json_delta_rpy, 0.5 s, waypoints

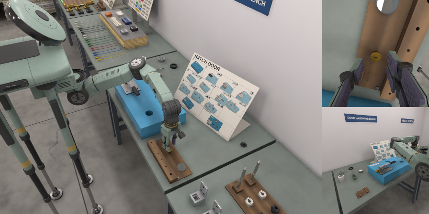R 551 -462 80, 0 0 -100, -97 -26 0, 40. Base. Camera 149 -1147 1042, 34 66 -67, 89 -46 0

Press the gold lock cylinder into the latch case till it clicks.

{"arm": {"position": {"x": -1.3, "y": 1.7, "z": -24.2}, "grip": 0.34}, "base": {"forward": -0.7, "left": -0.3, "turn_left": 0.0}}
